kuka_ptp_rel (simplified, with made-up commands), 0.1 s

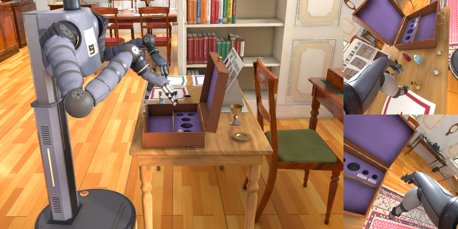R joints 40 49 -47 136 34 -96 62, 449 -159 235, 1 -1 -100, 100 0 1, 96, tips 15 -12 123, 21 106 124, 4 106 125, -13 107 122, -28 104 102. L joints -26 44 35 120 76 -80 -39, 351 427 149, 0 0 -100, -76 65 0, 44, tips 15 -18 124, 23 -76 125, 6 -77 125, -10 -40 67, -21 -39 60. Torso joints 735. Base. Camera 673 -1489 742, -12 91 -39, 99 13 -2

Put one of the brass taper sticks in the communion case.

L: PTP_REL {A1 -0.19, A2 -0.84, A3 -0.63, A4 -1.16, A5 -0.30, A6 0.95, A7 -2.13}
L: GRIP(44.2)
